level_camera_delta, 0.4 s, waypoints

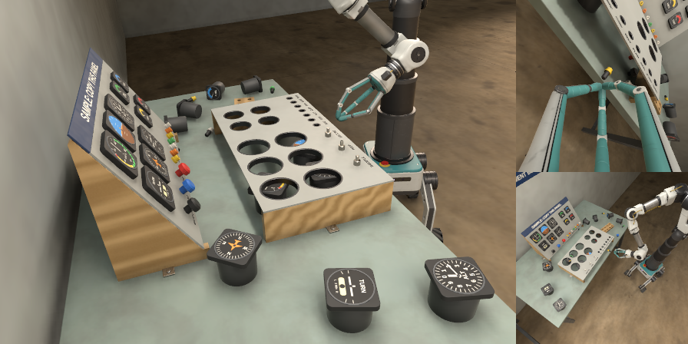R 219 557 1194, -79 57 -23, -48 -33 81, 0, tips 0 -6 199, 5 3 200, -4 3 200. Base. Camera 1392, -4 53 85, 100 8 0

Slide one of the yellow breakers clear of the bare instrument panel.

R468518491510493502500t500504498i493496497m507496497 B500500500
